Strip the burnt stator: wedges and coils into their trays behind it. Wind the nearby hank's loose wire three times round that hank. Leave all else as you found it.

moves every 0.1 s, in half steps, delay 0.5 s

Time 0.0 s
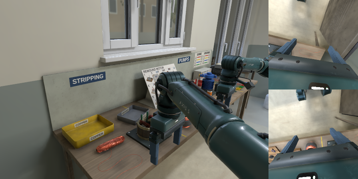C519 R600581417500600500432500427110e666537451 L525583350500600500432500426110e549540281

hold
B503501500
B509505499
B519509498
B528514498
B537518498
B545522497
B551525496
B555528495
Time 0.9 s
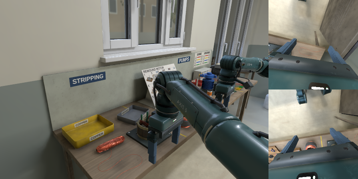C519 R598581418500600500432500427110e665537452 L523583351500600500432500426110e547540281

B559529495
B561530495
B562530495
B561530495
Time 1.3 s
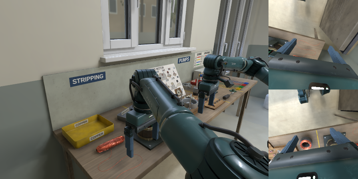C519 R581581424500600500431500427110e650537457 L505583358500600500432500427110e531540287

B558529496
B553526496
B547523496
B541520497
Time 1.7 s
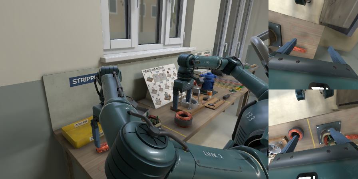C519 R555581433500600500430500428110e625537465 L478583369500600500431500428110e504540297

B533517497
B525512498
B516508499
hold
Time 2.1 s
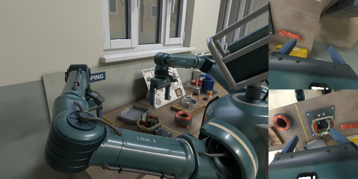C519 R530581443500600500429500429110e600537474 L452583379500600500430500429110e477540307

hold
hold
hold
hold
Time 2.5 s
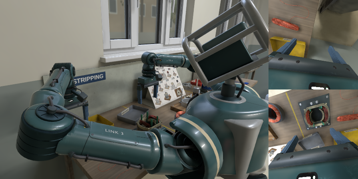C519 R516581448500600500429500430110e585537479 L438583385500600500429500429110e460540314

hold
hold
R500502500496508499460
R502504500490518500460
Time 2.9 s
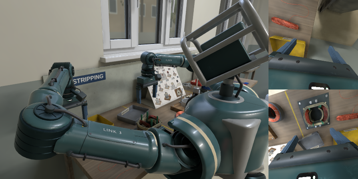C519 R516581448500600500429500430110e584537480 L438583385500600500429500429110e459540314

R503510497480534501460
R505512497471546501500
R503514497467554500500
R503512497466556502460
R501512498466556502460e544524520
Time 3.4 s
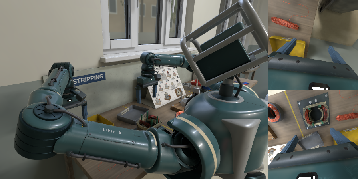C519 R516581448500600499427499431110e584538480 L438583385500600500429500429110e459540314

R502512500465558500460
R501512498465558500460
R500512500465556500462
R500510500466556502500
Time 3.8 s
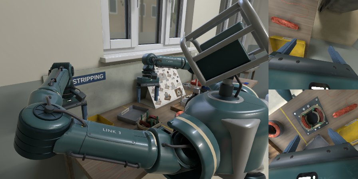C519 R517584448497598481410489458093e589542484 L438583385500600500429500429110e459540314

R499512502467558502500
R499514502465558500500e559522507
R499518502465556500500e556520503
R499530502471548501500e548520501
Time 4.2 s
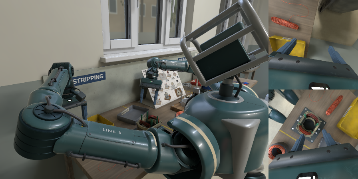C519 R517586447483590460401483504057e599548488 L438583385500600500429500429110e459540314

R497540503478536501500
R496534501488522501500
R498524500496510499500
hold
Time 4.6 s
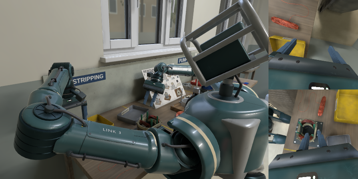C519 R517589448463578450413489548028e611554490 L438583385500600500429500429110e459540314

R500504500
hold
hold
R499512494
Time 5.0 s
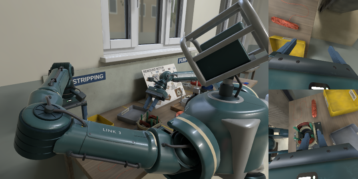C519 R516596448449570450430499571028e619558490 L438583385500600500429500429110e459541314

R499522488
R499524488
R500518490
R499510494
R500504498
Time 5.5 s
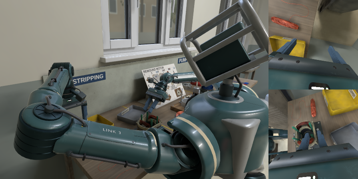C519 R516597448448570450430500572028e619559490 L438583385500600500429500429110e459540314

hold
R500500500498500500472
hold
R500500502500500500500
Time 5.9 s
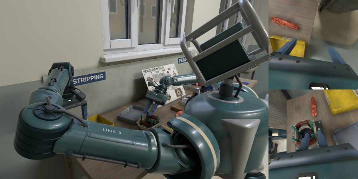C519 R516602446449570450430500572028e618560491 L438583385500600500429500429110e459540314

hold
hold
hold
hold
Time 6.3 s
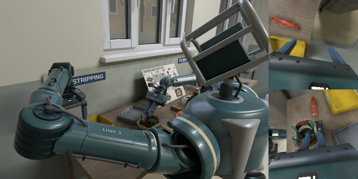C519 R516602445448569450430500572020e618560491 L438583385500600500429500429110e459540314

hold
R500484500
R500466500
R500436500
R500414500
R499404502502498500500e494458493
R496410507507498496500
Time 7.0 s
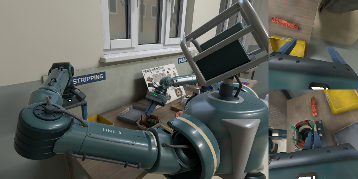C519 R516602445448569450430500572007e618561491 L438583385500600500429500429110e459540314

R485434522520494489500
R474462539532488480500
R465488553545484473500
R462504565552484467500
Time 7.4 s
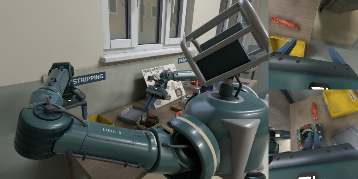C519 R516590446448570450430500572007e618556490 L438583385500600500429500429110e459540314

R461516569556482466500e400446460
R461530571558482466500
R459552571558482468500
R459574571558482468500
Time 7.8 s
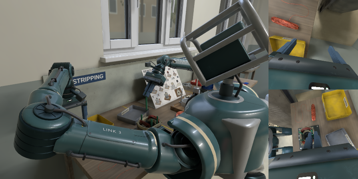C519 R513575450457580458427496568007e610546488 L438583385500600500429500429110e459540314

R459590571558482466500
R457594572556482466500
R459594569554482467500
R462594565551482471500
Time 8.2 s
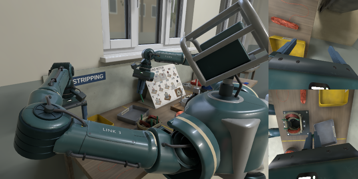C519 R505578464483598489417491555007e589535480 L438583385500600500429500429110e459540314

R470594548538486479500
R480590529523490486500
R491578514511494493500
R499562504
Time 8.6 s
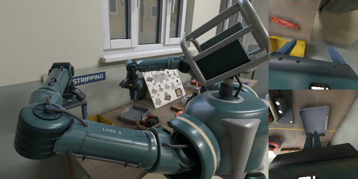C519 R496595479506596529409494540007e568538471 L438583385500600500429500429110e459540314

R500544500
R500530500500500502513
R500514500
R502504500500500500500
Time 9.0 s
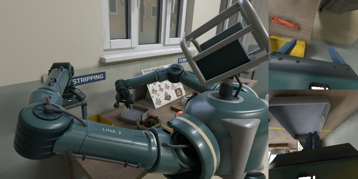C519 R490614489517582555405500530007e553550463 L438583385500600500429500429110e459540314

R500500500
hold
hold
hold
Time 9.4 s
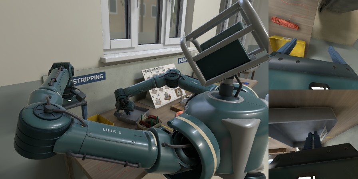C519 R489624490517581556404500529009e551555463 L438583385500600500429500429110e459540314

R500486500500500500508
R501466498498500500500e506474499
R507438486489502507500
R513416470478508513500
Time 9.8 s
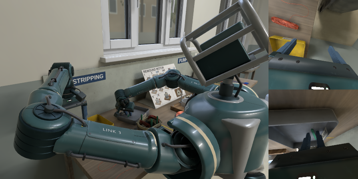C519 R489624490517581556404500529020e551555463 L438583385500600500429500429110e459540314

R522404447464512521500
R527404432453516528500
R531408423448518533500
R532418418444518534500
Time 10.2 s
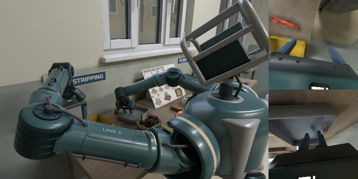C519 R490620489516582555404500529028e552553463 L438583385500600500429500429110e459540314

R532442418442518534500
R530468419442520532500e588512549
R528488419442520532500
R528496419442520534500
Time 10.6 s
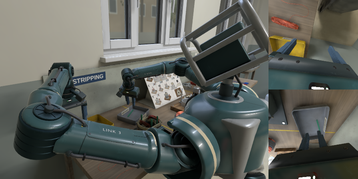C519 R494600478505595529408493539028e564540469 L438583385500600500429500429110e459540314

R529500421442518534500
R529504423444518532500
R521522433453516528500
R514542447464512521500
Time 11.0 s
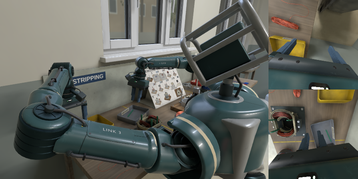C519 R501588460482598490417490555028e583538480 L438583385500600500429500429110e459540314

R504554466478506511500e523542509
R498558482489502505500e505528505
R496546493
R499530496500500500472
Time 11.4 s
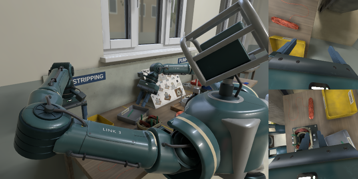C519 R507589444456580458427496568028e601549488 L438583385500600500429500429110e459540314

R500514498
hold
hold
hold
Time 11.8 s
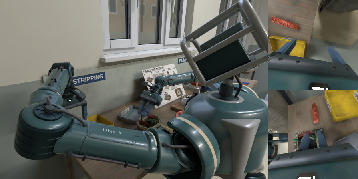C519 R508600438448569450430500572028e608558491 L438583385500600500429500429110e459541314

hold
hold
hold
R500484502
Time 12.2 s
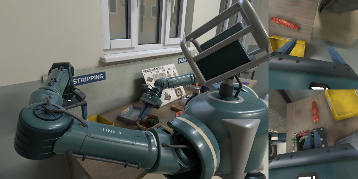C519 R508602437448570450430500572008e607559491 L438583385500600500429500429110e459540314

R500466502
R500436502
R500414500
R499404502502498500500
R496410507507498496500
R490434525520494489500e470448485
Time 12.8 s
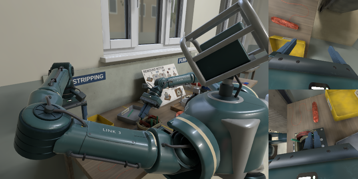C519 R508600438448569450430500572007e607559491 L438583385500600500429500429110e459541314

R485462543532490480500e452442479
R481488558544486471500e433442471
R479504569552482467500e423446463
R476518573556482466500e420454457
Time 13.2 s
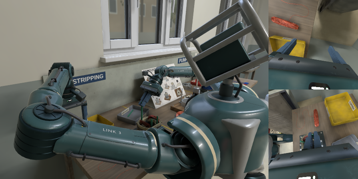C519 R508582438449571450430499571007e607553490 L438583385500600500429500429110e459540314

R477528575556482466500e420464455
R477552577558482466500
R475574578558480468500
R475590578558480466500
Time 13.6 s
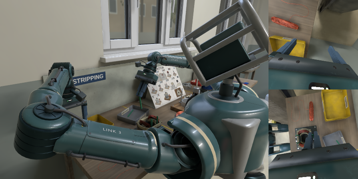C519 R504575448466588468423494564007e597542485 L438583385500600500429500429110e459540314

R475594578556482466500
R475594576554482469500
R475594570551482471500
R481594552538486479500
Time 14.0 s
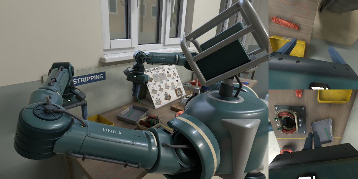C519 R499583464492600504413491549007e580534476 L438583385500600500429500429110e459540314

R489590531523490486500
R495578515511494493500
R499562504504498499500
R500542500
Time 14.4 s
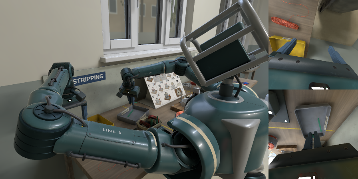C519 R494602480512590542406496535007e563539468 L438583385500600500429500429110e459540314

R500528498500500500513
R500514498
hold
R500500500
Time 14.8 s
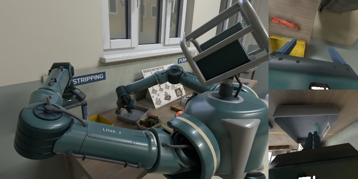C519 R492619486517581556404500529007e554550464 L438583385500600500429500429110e459540314

hold
hold
R500486500500500500508
R501466498499500502500
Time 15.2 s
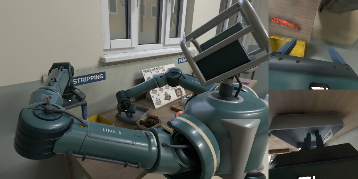C519 R492625485517581556404500529020e553553464 L438583385500600500429500429110e459540314

R511438485489504507500e525452510
R524418470478508511500
R539404450464512521500
R552402432454516530500
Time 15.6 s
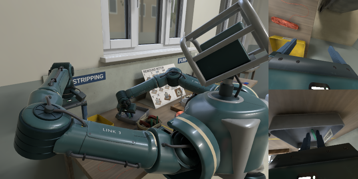C519 R492624485517581556404500529021e553553464 L438583385500600500429500429110e459540314

R558406423446518533500
R559416418444518534500
R559442418442520532500
R559468418442520532500e614520547
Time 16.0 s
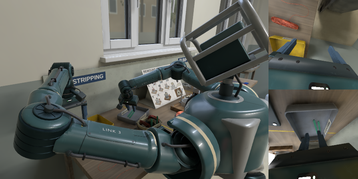C519 R495610481513588547405497533028e558545466 L438583385500600500429500429110e459540314

R559486418442518532500e617534542
R557494419442518534500
R557500419442520534500
R553506422444518532500
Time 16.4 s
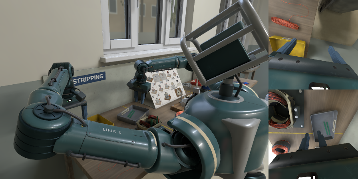C519 R507591465493599510412490547028e581535478 L438583385500600500429500429110e459540314

R543520432453514528500
R533538447462512521500
R516554465476508512500
R504558483
